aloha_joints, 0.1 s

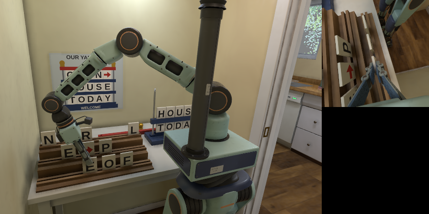R joints -61 56 13 80 -20 68 -9, 242 442 84, 1 -38 -93, -100 -1 0, 7. Torso joints 433. Base. Camera -571 482 572, 87 -39 -30, -39 -92 6
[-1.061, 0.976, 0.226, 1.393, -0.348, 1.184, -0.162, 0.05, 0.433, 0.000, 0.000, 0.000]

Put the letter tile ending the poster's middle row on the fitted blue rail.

[-1.054, 0.913, 0.236, 1.401, -0.336, 1.237, -0.174, 0.00, 0.434, 0.000, 0.000, 0.000]
